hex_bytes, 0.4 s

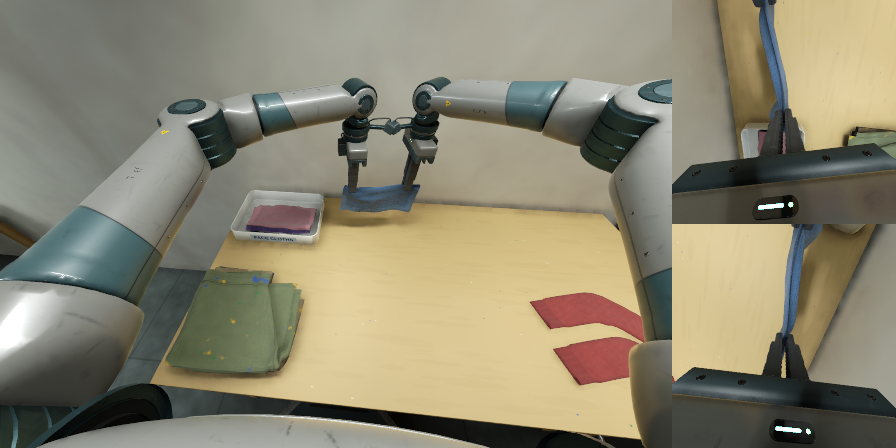R 226 452 570, 0 100 -1, -8 1 100, 7. L 51 451 556, 1 100 0, 7 0 -100, 6. Base. Head 5 48. Camera 1472, 0 75 67, 100 0 0

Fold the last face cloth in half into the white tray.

8058017FF800800800F347FF7FC803800800800F4E7CCB00833800800
